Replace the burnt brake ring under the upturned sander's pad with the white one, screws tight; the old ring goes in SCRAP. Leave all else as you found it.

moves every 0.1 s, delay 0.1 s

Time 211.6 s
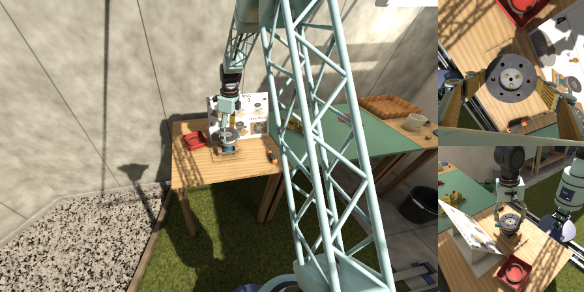C542 R512654451500600500541500591122e528488367

R500500500
hold
hold
R500502500
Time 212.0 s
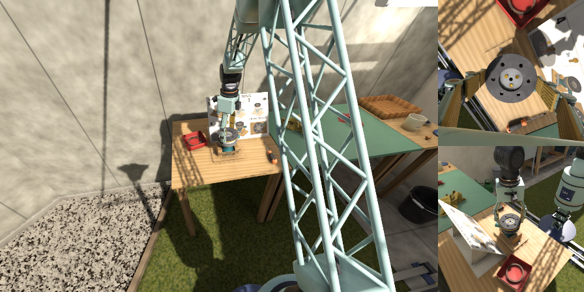C542 R512654451500600500541500591122e528488367

R500504500
R500506500
R500507500
R500507501
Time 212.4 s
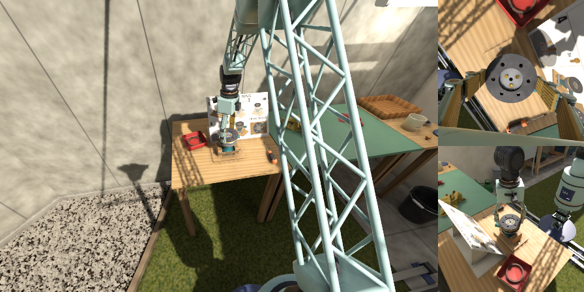C542 R512655451500600500541500591122e527488367

R500506501
R500504500
R500503500
hold
